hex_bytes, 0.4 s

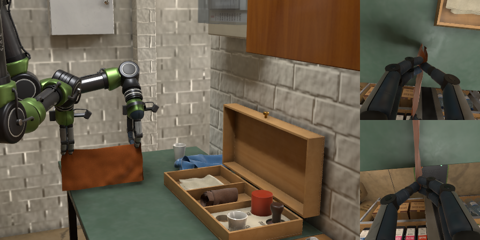R -367 438 1465, 0 100 0, 36 0 -93, 0, tips 0 -8 144, 12 3 146, -12 1 146. L -151 438 1548, 0 100 0, 36 0 -93, 0, tips 0 9 145, 12 -2 145, -12 -2 146. Base. Camera 586, 0 23 97, 100 0 0

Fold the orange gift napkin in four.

7FC84981D83E7F7800FFF80080080080080080080080080080385481D8338047FFFFF800800800800800800800800800800800800
